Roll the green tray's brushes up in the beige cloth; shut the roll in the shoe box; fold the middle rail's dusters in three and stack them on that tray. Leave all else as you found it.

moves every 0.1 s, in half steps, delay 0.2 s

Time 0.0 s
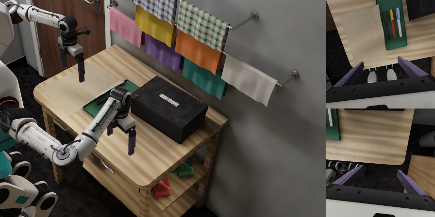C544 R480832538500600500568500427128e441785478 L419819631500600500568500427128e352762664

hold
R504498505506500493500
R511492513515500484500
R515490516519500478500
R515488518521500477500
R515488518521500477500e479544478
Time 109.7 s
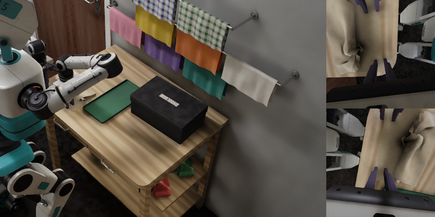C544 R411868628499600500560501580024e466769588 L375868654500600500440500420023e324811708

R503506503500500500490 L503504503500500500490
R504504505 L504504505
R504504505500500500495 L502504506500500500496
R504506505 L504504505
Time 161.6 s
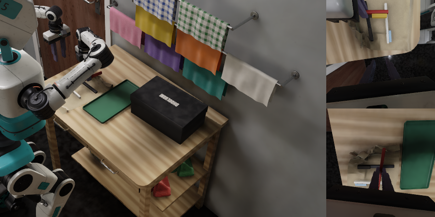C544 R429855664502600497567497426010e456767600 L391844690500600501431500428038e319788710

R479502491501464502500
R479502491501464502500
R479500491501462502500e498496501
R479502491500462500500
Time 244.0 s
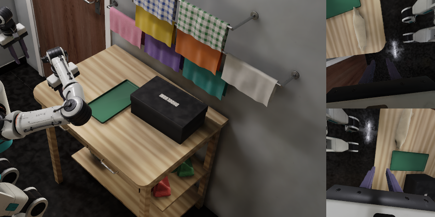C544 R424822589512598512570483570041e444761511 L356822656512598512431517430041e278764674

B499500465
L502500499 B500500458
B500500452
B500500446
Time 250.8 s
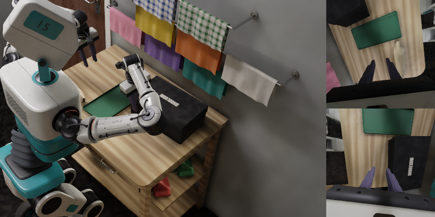C544 R497822585513599511575483564041e511761506 L436822657513598511425517436041e359764682

R536504499502496499500 L533504490502498499500
R574508498504494499500 L564508482501494497500
R592512495504494499500 L579510477501492497500
R588512497504494499500 L575510478501494497500
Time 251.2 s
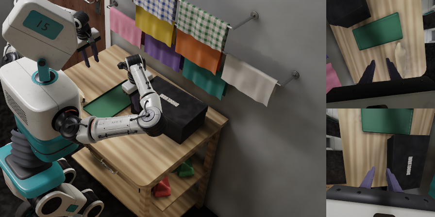C544 R505823585513598513573482565041e512764503 L442823655514598512426518435041e366762681

R585510498503492497500 L574510481502494495500e569488480
R587510497503492497500 L576510480502494495500e566488477
R589510498503494497500 L575510478500494496500
R587508499504494499500e502510495 L575510478500494496500
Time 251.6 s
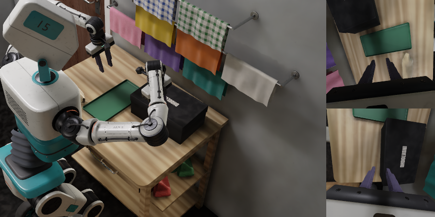C544 R524825584513598516570480569041e513769499 L459825651515598514430521432041e383760677

R587510497504494499500e503508501 L576510480502494495500
R587508497503494497500e504510505 L575508478502494495500
R587510497503492497500e506510511 L575510478502492495500
R587510499505492496500 L574510481502492495500
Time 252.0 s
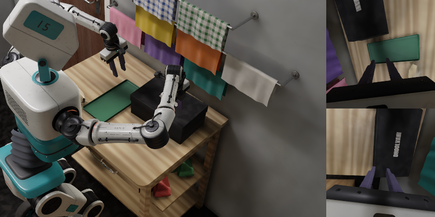C544 R543827584513597518566478572041e514772500 L475827646517597516434523428041e398760670

R587510497505494496500 L574510481500494496500
R581510499503494497500 L570512482500494496500
R555518509 L551520494
R526528518 L529530508
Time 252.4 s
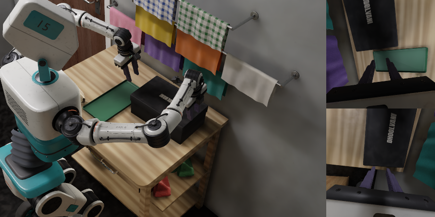C544 R562830583513597522562475575041e515774505 L491830642518597518439525425041e411763662

R512534521501500497500 L517532517
R511532517 L515530516
R508520510 L510520509
hold
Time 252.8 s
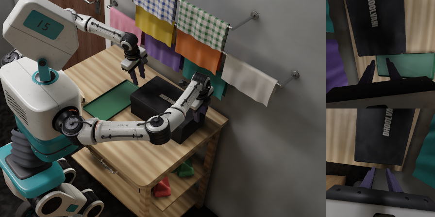C544 R566837587513597522561474575041e517777509 L497836644518597518439526425041e415767661

hold
R498500501
L501500502
R498512501 L500510500e499498498
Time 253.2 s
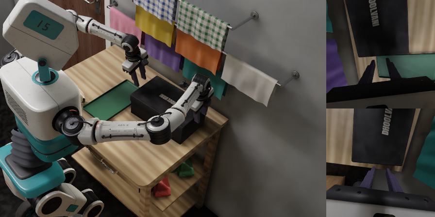C544 R567837588514596522561474575041e517777510 L497837644519597518439526425041e415768661

R499522503e500502500 L502520499
R499526503 L503524497
R497524503 L502526499
R496526501 L502526499
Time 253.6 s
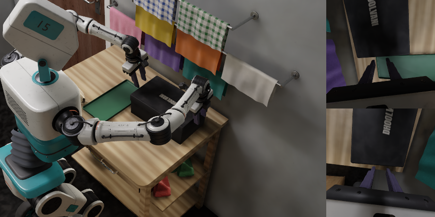C544 R566841588514596522561474575041e517778510 L497841644519597518439526425041e415768661

R496524501 L504524499
R498516501 L501514497
L499504498
hold
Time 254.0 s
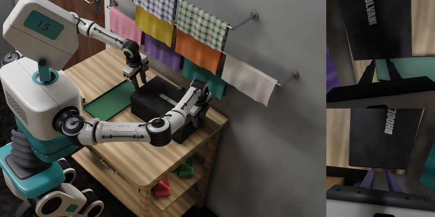C544 R566846588514597522561474575041e517780509 L498846644519597518439526425041e416771661

hold
L502500499
R497498503 L504500499
R495498504 L505500496
R495500504 L505500496
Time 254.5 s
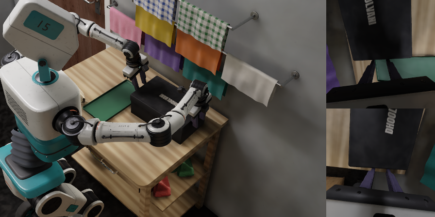C544 R566846589514596522561474575041e517780509 L498845644519597518439526425041e416771661

R495500504 L505500496
R495500504 L505500496
R494500507 L504500494
hold
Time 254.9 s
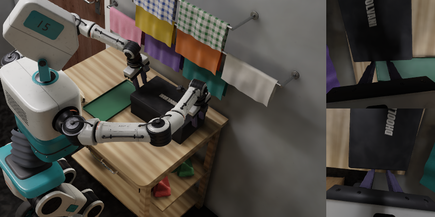C544 R565846589514597522561474575041e517780509 L499845643518597518439526425041e417771660

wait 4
L505498496
R493496505 L505496496
R493490505 L505492496
R496486506 L504486494
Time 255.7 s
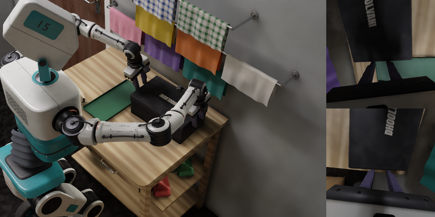C544 R565846589515597522561474575041e517779509 L499845643518597519439526425041e418771659

R496484506 L504482494
R494484507 L505480496
R494480507 L505478496499502496500
R494476507 L505476496
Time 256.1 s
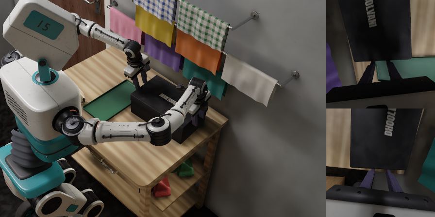C544 R565843589515597522561474575041e517779510 L499843643518597519439526425041e417770659

R494474507 L505476496
R494474507 L504474494
R494476507 L504476494
R494478507 L504478494
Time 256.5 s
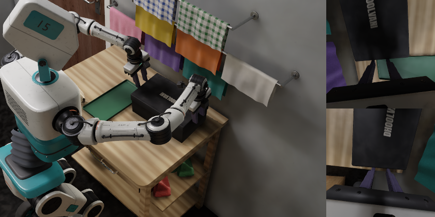C544 R565838589515597522561474575041e517777510 L499838643518597519439526425041e417768659

R494480507 L504480494
R494484507 L504482494
R494488507 L505488496
hold
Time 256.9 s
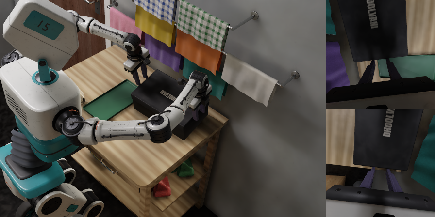C544 R565834589515597521561474575041e517776510 L499834643518597519439526425041e416767659

hold
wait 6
R493498503 L503498492
R489500500 L500498487
R486502497 L498500484
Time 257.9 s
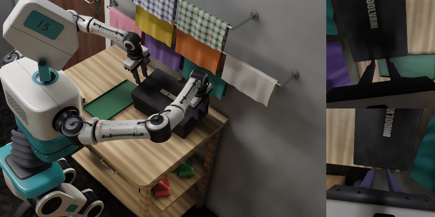C544 R565833589515597521561474575041e517776510 L499833643518597519439526425041e416766659

R483504494 L495502481
R480504493 L495506481
R483506494 L495506481
R483508496 L496506482
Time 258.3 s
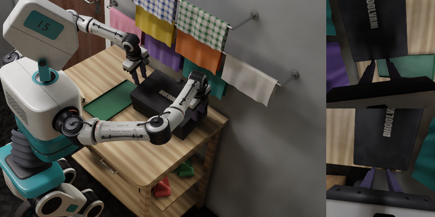C544 R563834587515597521561474575041e516776506 L497834641518597519439526425041e416766659

R485508499 L499508485
R489508504 L503508490
R495508508 L507508495
R499510513 L511508500
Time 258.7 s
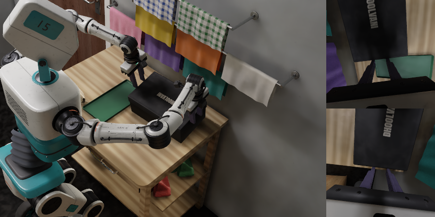C544 R561836585515597521561474575041e516777504 L495836639518596519439526425041e416767660

R500510517 L514510503
R503510520 L517512504
R503512520 L517512504
R503512518 L517512504
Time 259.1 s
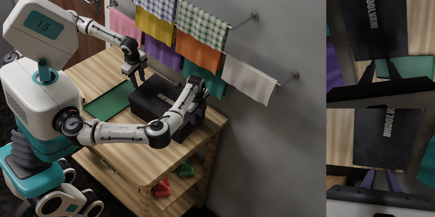C544 R562838586515597521561474575041e517778507 L496838641518597519439526425041e416768660

R503512518 L515512505
R500514517 L513514501
R497518514 L511516500
R496520512 L510520498
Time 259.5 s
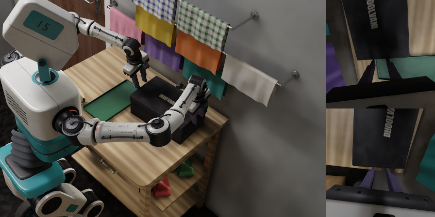C544 R564840588515597522561474575041e517779509 L498840643519596519439526426041e417770660

R496520512 L510522498
L508524499
hold
hold
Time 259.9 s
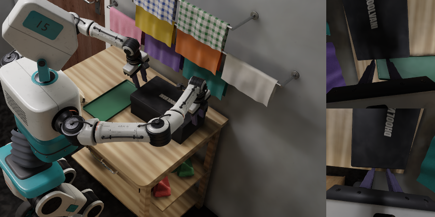C544 R565842589515597521561474575041e517780510 L498840643520596519439527426041e417770660

R497504508 L506516498
R501502502 L501498497
R507498495 L493490503
R512500491 L486494509
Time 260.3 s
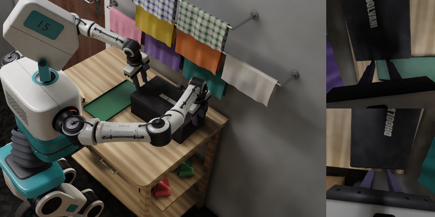C544 R565843589514597522561474575041e517780510 L499842643519596518439526425041e417771660

R510502492 L489498511
hold
hold
hold
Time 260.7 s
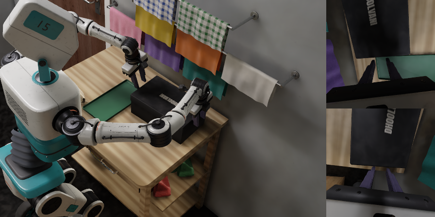C544 R567843588514597522561474575041e517780509 L497841645520596518439526425041e415770662

R502506499511498496496 L500508500507502491496
R502512499522496492492 L501514502512504481492
R501512497526494490500 L498514501514506475500
R500510500527494492487 L500514500514506475487
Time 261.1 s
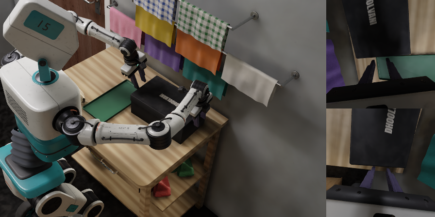C544 R567845588516594530559466573041e517783503 L497843645527594522440534428041e413770664

R500512500527494492500 L500516500514506475500e480492514
R501512497527492492496 L500514500512506476496
R499512498529492491500 L497512499512506476500
R499510498529494491496 L498514501514506475495
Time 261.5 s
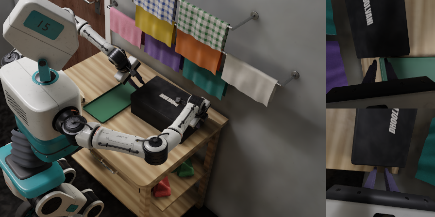C544 R567847588520585549553448568024e514788491 L497846645545584530445552435024e408769668

R499510498526494490500 L498514501514506475500
R499510498526494490495 L499512498512506476496
R499510498527494492500 L497512499512506476500
R499510498527494492496 L497512499514506475496
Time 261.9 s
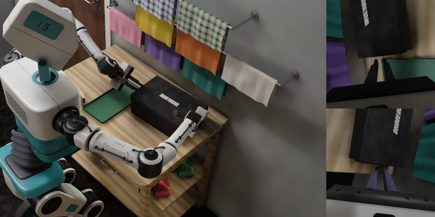C544 R567849587523571566545432558015e509793481 L496848645561571536453568444015e406772670

R499510498527492492500 L499512498514506475500e507524502
R499508496529492491500 L499512498514506475497e509528501
R500508494528494489500 L497510499514506475500
R499508496524496491497 L497508497513506478500
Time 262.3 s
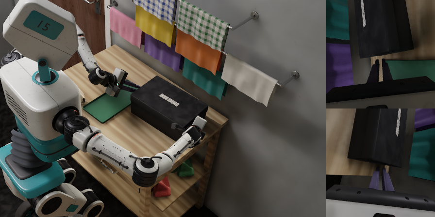C544 R566851587522555581538419544011e506797475 L496851644574555539465581454006e407777671

R496508501515496494500 L502508495510504486500
R493508505 L508510493
R490508508 L511510494
R488508509 L508508493
